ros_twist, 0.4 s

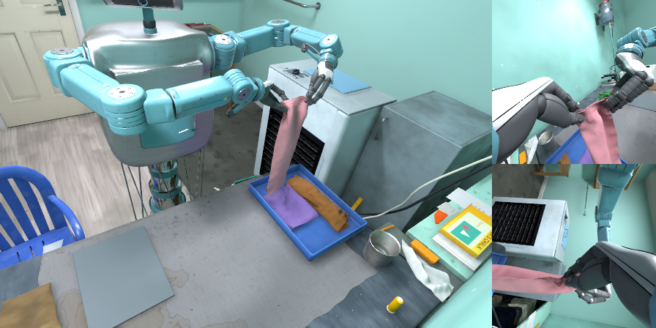R 341 315 390, 38 70 -61, -78 60 20, 0, tips 13 40 125, 23 48 125, 2 49 126. L 367 394 414, 9 -55 -83, -86 38 -34, 0, tips 15 -38 125, 21 -50 125, 4 -48 125. Base. Camera 945 -253 814, -62 46 -64, 53 84 9

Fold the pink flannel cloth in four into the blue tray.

right_twist: {linear: {x: 0.002, y: 0.000, z: -0.004}, angular: {x: 0.02, y: 0.01, z: 0.07}}
right_gripper: {position: 0.000}
right_thumb: {thumb_x: 0.000, thumb_y: 0.000, thumb_z: 0.000}
right_index: {index_x: 0.000, index_y: 0.000, index_z: 0.000}
right_middle: {middle_x: 0.000, middle_y: 0.000, middle_z: 0.000}
left_twist: {linear: {x: 0.004, y: 0.000, z: -0.004}, angular: {x: 0.00, y: 0.00, z: -0.01}}
left_gripper: {position: 0.000}
left_thumb: {thumb_x: 0.000, thumb_y: 0.000, thumb_z: 0.000}
left_index: {index_x: 0.000, index_y: 0.000, index_z: 0.000}
left_middle: {middle_x: 0.000, middle_y: 0.000, middle_z: 0.000}
cmd_vel: {linear: {x: 0.000, y: 0.000}, angular: {z: 0.000}}
